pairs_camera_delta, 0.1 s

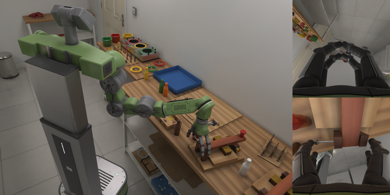R 281 252 1128, 0 86 51, 32 48 -81, 126, tips 18 -77 145, 18 77 145, -18 77 145, -18 -77 145. L -710 -361 1620, -6 15 99, -86 49 -12, 0, tips 18 8 146, 18 -5 146, -18 -6 146, -18 7 146. Base. Camera 961, 4 -80 -59

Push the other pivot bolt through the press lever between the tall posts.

R: position x=+0 y=+1 z=+0 rotation rx=+1.9 ry=-0.1 rz=+0.4 thumb thumb_x=+0 thumb_y=+4 thumb_z=+2 index index_x=+0 index_y=-4 index_z=+2 middle middle_x=+0 middle_y=-4 middle_z=+2 ring ring_x=+0 ring_y=+5 ring_z=+2 | L: position x=+0 y=+0 z=+0 rotation rx=-0.1 ry=+0.0 rz=+0.0 thumb thumb_x=+0 thumb_y=-2 thumb_z=-1 index index_x=+0 index_y=+3 index_z=-2 middle middle_x=+0 middle_y=+4 middle_z=-1 ring ring_x=+0 ring_y=-4 ring_z=-2 | base forward=+0 left=+0 turn_left=+0.0
